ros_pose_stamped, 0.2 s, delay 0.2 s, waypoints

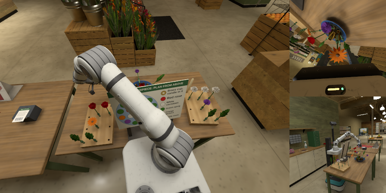R 606 229 229, 25 -74 -62, 59 63 -51, 56. Base. Head -14 54. Camera -5 133 830, 57 -14 -81, -24 -97 0
pose: {position: {x: 0.6058, y: 0.2288, z: 0.2286}, orientation: {x: 0.238, y: 0.869, z: -0.361, w: 0.241}}
gripper: {position: 0.0565}
base: {forward: 0.0000, left: 0.0000, turn_left: 0.000}
head: {pan: -0.239, tilt: 0.940}

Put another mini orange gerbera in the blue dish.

pose: {position: {x: 0.6200, y: 0.1889, z: 0.1777}, orientation: {x: 0.234, y: 0.868, z: -0.363, w: 0.244}}
gripper: {position: 0.0546}
base: {forward: -0.0004, left: 0.0000, turn_left: 0.000}
